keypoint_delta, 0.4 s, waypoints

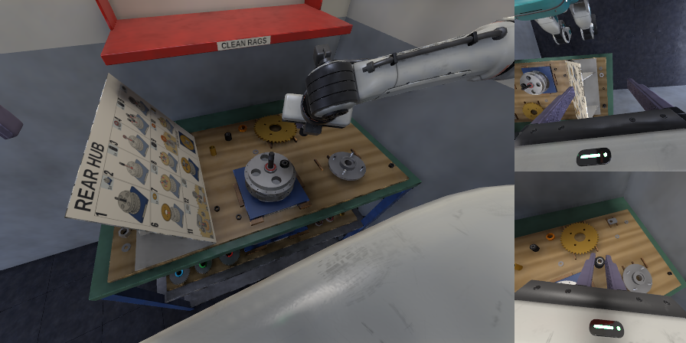R 135 329 426, 12 74 67, 98 1 -19, 24. L -321 119 129, 0 100 0, -91 0 -40, 128. Base. Head -24 52. Camera 501, 0 79 62, 100 0 0

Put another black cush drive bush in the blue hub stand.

R420483367524502495477501503 L500500500 B500500500 E500500
